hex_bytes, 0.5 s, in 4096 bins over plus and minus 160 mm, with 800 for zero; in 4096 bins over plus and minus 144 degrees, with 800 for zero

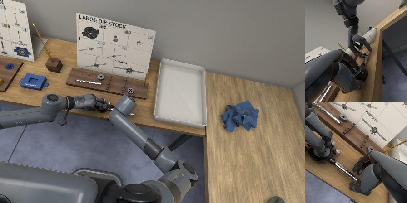R -7 855 384, -2 98 -20, 11 20 97, 30, tips 17 23 124, 26 70 125, 6 70 125, -13 41 65. L -145 851 393, 41 89 19, -83 45 -33, 29, tips 17 -24 123, 26 -69 125, 6 -70 125, -13 -40 66. Base. Camera 882, 16 87 47, 98 -18 0

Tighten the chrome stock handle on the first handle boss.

8107A36FB77E6C573B0BD7FA6A17FB81693C808800964806800800800800800800800800800B4E8008008008008008008008167F6800800800800800800
